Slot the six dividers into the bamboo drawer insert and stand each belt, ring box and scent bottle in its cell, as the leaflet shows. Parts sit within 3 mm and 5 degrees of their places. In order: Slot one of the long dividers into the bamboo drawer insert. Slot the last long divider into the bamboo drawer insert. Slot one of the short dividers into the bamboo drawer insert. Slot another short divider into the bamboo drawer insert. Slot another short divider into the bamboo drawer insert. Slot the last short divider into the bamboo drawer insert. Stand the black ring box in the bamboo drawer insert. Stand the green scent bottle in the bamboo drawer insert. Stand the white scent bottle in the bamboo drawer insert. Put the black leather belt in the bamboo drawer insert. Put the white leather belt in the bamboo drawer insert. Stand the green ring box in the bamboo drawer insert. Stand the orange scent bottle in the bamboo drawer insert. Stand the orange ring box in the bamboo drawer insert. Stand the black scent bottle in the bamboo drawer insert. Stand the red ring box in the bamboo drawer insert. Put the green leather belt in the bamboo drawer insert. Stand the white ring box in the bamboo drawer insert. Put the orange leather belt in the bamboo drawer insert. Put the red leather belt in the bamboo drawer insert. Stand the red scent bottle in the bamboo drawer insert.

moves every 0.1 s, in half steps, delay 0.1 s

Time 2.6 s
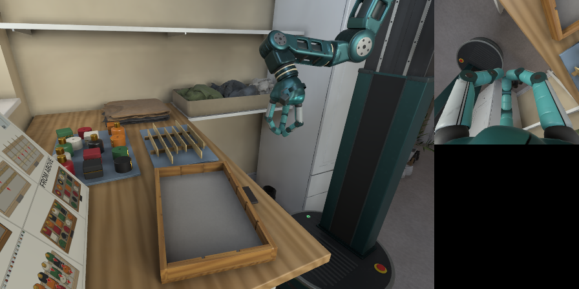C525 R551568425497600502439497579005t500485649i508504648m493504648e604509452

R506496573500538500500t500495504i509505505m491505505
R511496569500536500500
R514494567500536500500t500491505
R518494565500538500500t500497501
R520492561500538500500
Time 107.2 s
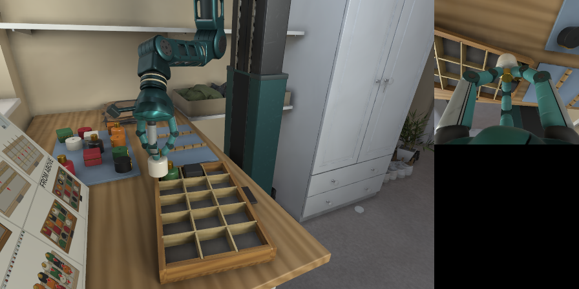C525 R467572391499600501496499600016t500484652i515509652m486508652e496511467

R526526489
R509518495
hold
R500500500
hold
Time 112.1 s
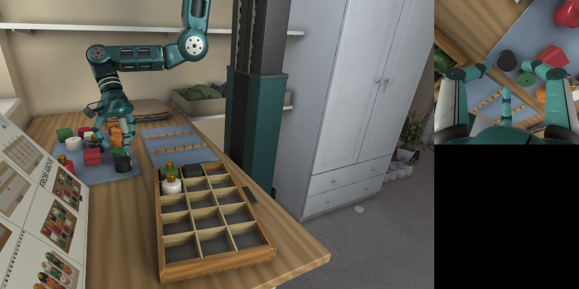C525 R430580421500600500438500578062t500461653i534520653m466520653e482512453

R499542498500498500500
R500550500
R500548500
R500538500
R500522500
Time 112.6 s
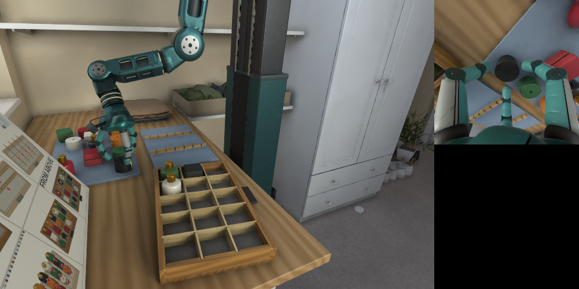C525 R430591421500600500437500578062t500461653i534520653m466520653e479511452

R500510500
hold
hold
Rt500506500i496497500m504497500
hold
Rt500506500i496497500m504497500
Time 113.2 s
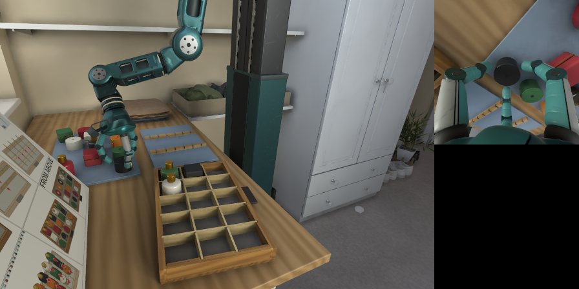C525 R430594421500600500437500578060t500462653i534519653m467519653e478511452

Rt500506500i496497500m504497500
Rt500506500i496498500m504497500
Rt500501500i499499500m501499500
Rt500504498i495497498m505497498
Rt500508496i490494496m510494496
Rt500511496i487492495m513492495
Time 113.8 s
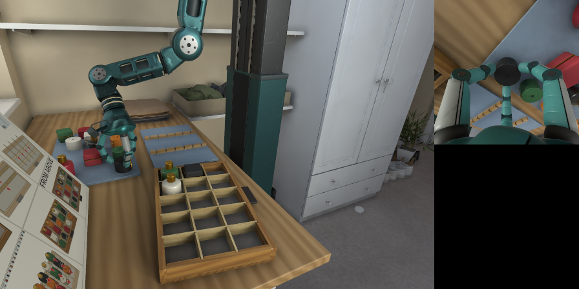C525 R430594421500600500437500578047t500469653i529517652m472516653e478511452

hold
R500490500
R500474500
R504458498
R512444492
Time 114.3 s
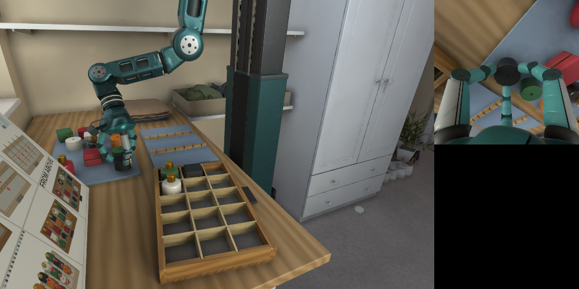C525 R430590421499600500437500578046t500470652i528516652m472516652e480511453

R532442479500504500500
R559452461500506500500
R578464446500506500500
R584468441500506500500
R587472442
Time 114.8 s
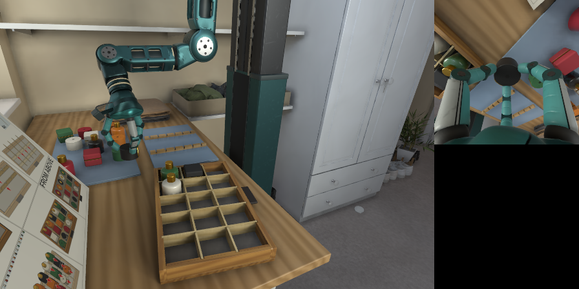C525 R443578412499600500440499580046t500470652i528516652m472516652e492512457

R589476441499502498500
R588484439499502498500
R588490439
R590494438497502499500
R590498438497504499500
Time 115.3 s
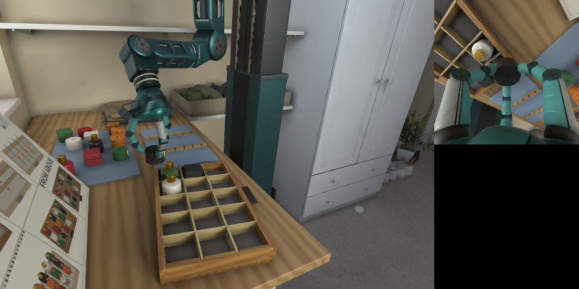C525 R464573398499600501442498581046t500470652i528516652m472516652e496512463

R590504438497506499500
R589510436499506498500
R589512436499506498500
R590514438497506499500
R590518440497506499500
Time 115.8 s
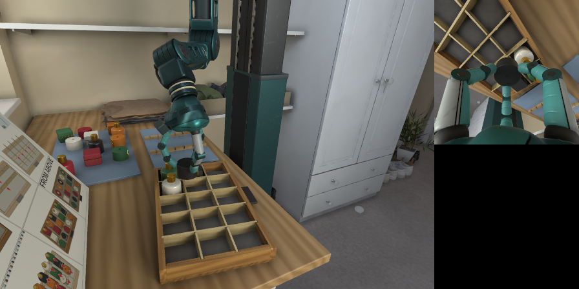C525 R487574381499600501446498584046t500470652i528516652m472516652e491512460

R588522443499506498500
R583524448499506498500
R573524453
R558522463497502499500
R541522474497502499500
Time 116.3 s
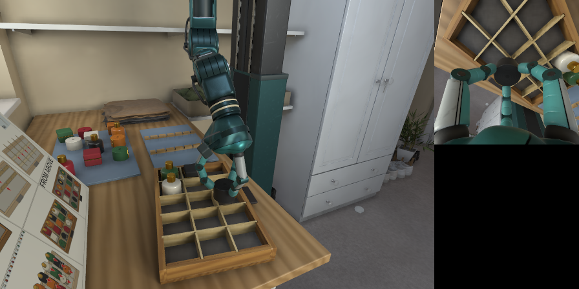C525 R509580367499600501450499586046t500470652i528516652m472516652e491512446

R524516485499502498500
hold
hold
hold
hold
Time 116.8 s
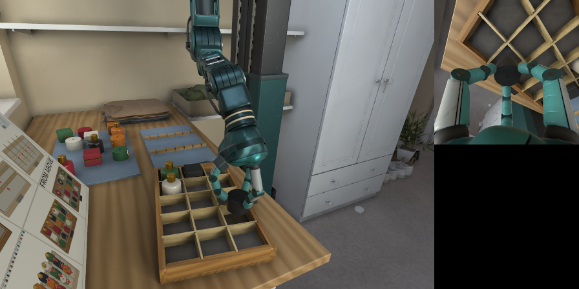C525 R515583363500600500451500587046t500470652i528516652m472516652e493511441

R499514498
R498528496
R496534497
R499532498
R500528500
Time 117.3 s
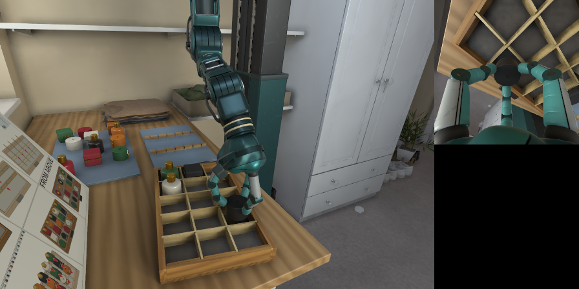C525 R515588363500600500451500587046t500470652i528516652m472516652e493510440

R500520500
R500510500
R500502500
hold
hold
R501500502
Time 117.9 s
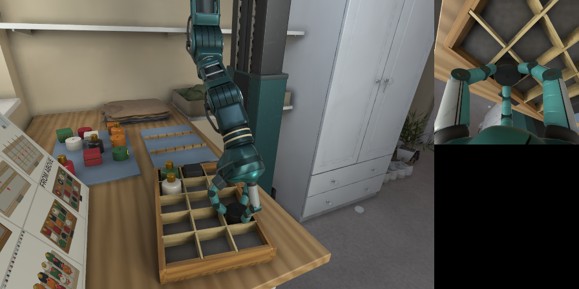C525 R515592363500600500451500587046t500470652i528516652m472516652e494510438

R502500504t500507498i491495497m510494497
Rt500502499i497498499m503498499
Rt500499500i501500500m499500500
Rt500499500i501501500m499501500
Rt500498500i501501500m499501500
